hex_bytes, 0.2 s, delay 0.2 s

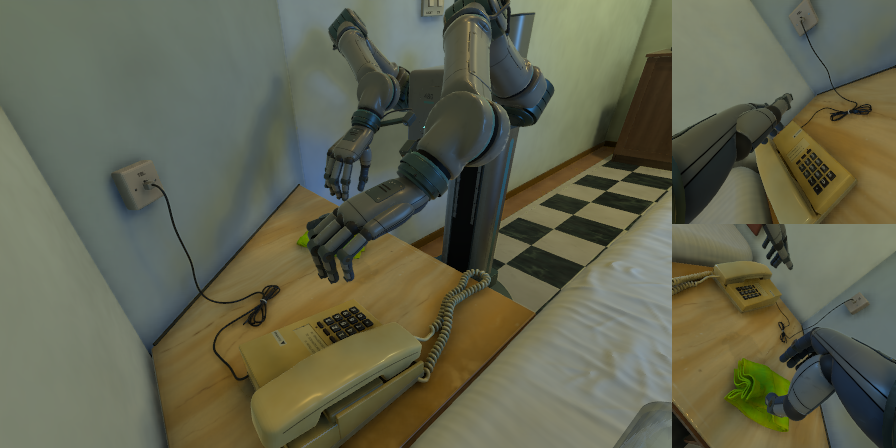R 11 270 626, -10 99 -2, -63 -8 -77, 50, tips 15 15 122, 21 80 123, 4 80 123, -12 81 119, -28 82 106. L -1 257 335, -24 97 -6, 91 24 35, 0, tips 65 -96 80, 23 -88 110, 5 -93 116, -14 -87 111, -33 -77 96. Camera 404, -5 49 87, 100 9 0

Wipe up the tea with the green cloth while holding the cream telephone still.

done
